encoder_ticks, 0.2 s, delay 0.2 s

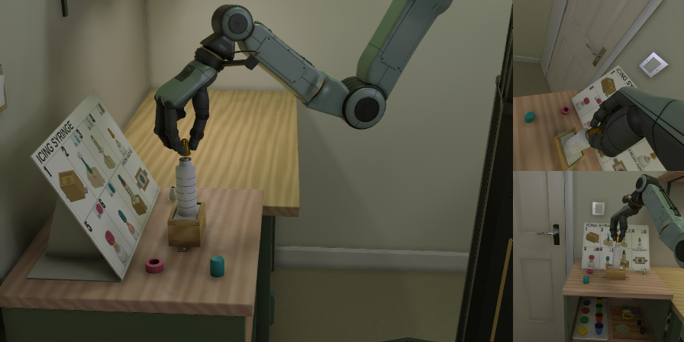R joints -30 22 108 10 -94 -13, 560 336 212, 0 0 -100, 69 72 0, 10, tips 20 40 148, 31 69 150, 8 69 150, -14 51 67. Torso joints 753. Camera 101 1519 703, 23 -89 -40, -97 -26 1
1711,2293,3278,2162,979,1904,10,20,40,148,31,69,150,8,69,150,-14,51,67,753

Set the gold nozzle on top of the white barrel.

1709,2288,3281,2158,985,1903,0,21,48,146,30,65,149,8,65,148,-14,51,68,753
